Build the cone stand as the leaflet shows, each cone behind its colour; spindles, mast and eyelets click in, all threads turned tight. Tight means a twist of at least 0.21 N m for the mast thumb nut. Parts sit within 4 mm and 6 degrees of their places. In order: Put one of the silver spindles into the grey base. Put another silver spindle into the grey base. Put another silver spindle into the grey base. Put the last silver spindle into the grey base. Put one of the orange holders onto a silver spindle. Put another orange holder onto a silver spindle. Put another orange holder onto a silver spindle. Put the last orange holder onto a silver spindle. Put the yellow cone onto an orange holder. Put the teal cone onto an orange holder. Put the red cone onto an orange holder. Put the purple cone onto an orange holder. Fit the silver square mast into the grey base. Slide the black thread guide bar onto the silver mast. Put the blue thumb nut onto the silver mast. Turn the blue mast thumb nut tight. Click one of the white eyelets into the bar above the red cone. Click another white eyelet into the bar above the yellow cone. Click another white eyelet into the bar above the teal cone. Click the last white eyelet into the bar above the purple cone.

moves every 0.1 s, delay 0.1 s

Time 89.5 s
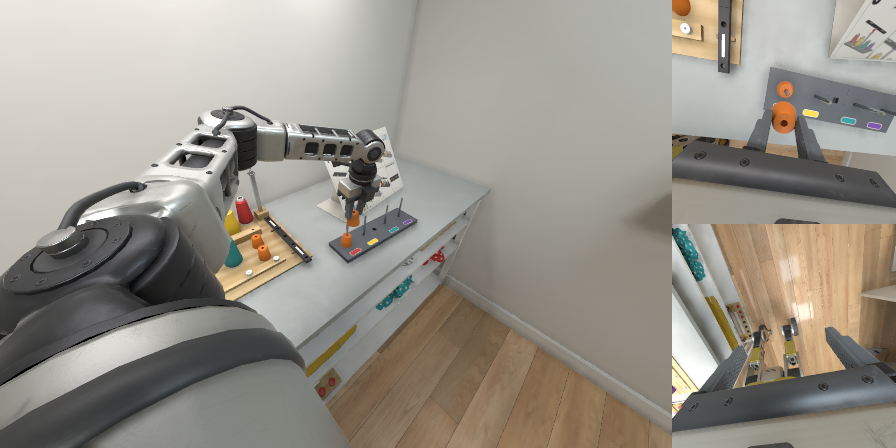C538 R593546255500600500565500424110e610503186 L517601387490599514580499560032e459534347 E549538

hold
B503500500
B511500500
B523500501
B536500502
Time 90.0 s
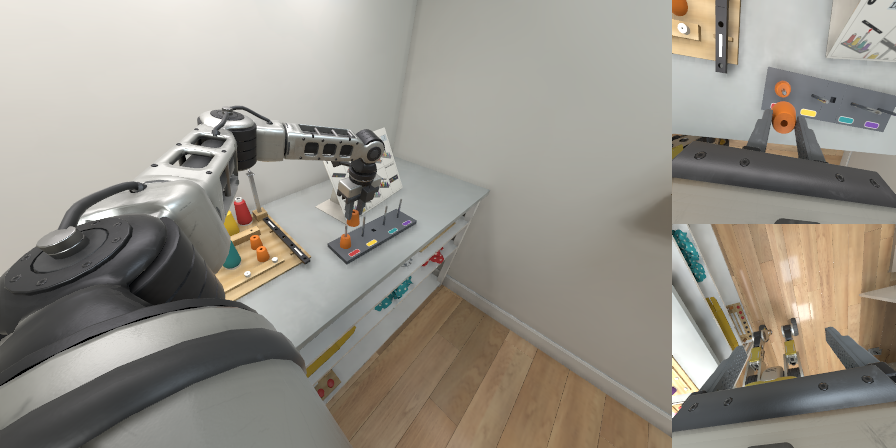C538 R593546255500600500565500424110e610503186 L517601387491598515580499559032e460534347 E549538

B546500502
B554500502
B560500502
B564500502
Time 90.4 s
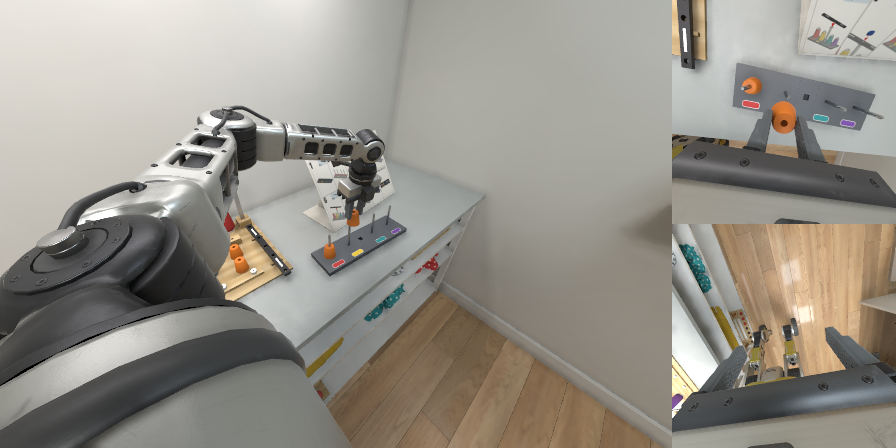C538 R593546255500600500565500424110e610503186 L517601387491599514580499559032e459534347 E549538

B566500502
B564500502
B560500502
B553500502
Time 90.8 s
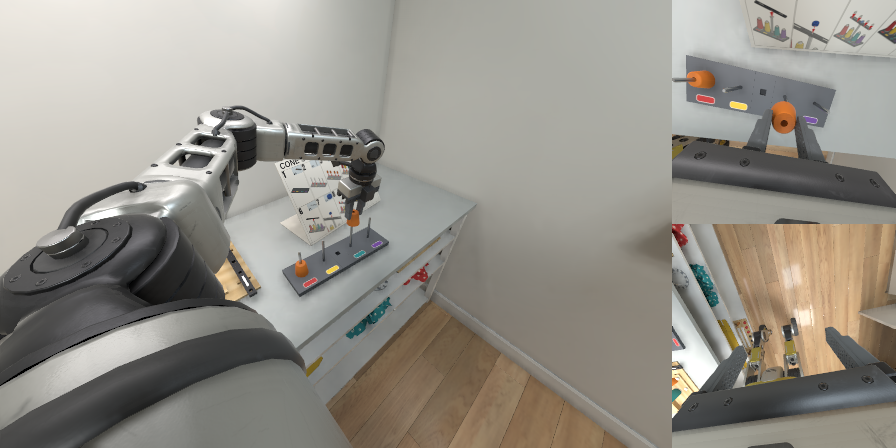C538 R593546255500600500565500424110e607503184 L517601387490599514580499559032e457534344 E549538

B545501502
B535501501
B524500501
B511499501
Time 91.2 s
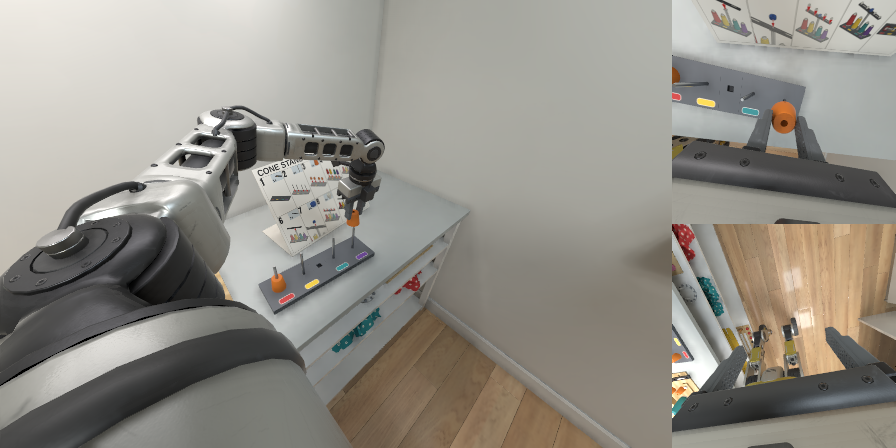C538 R593546255500600500566500424110e609503186 L517602387490599514580500560032e459533346 E549538

hold
hold
hold
hold
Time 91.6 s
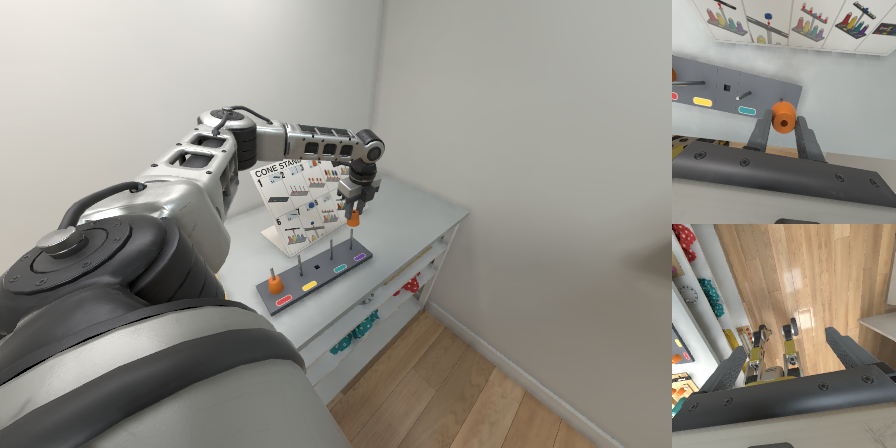C538 R593546255500600500565500424110e610503186 L517601387490599514580499559032e460534347 E549538

hold
L500500500
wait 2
L499505500
L499510500
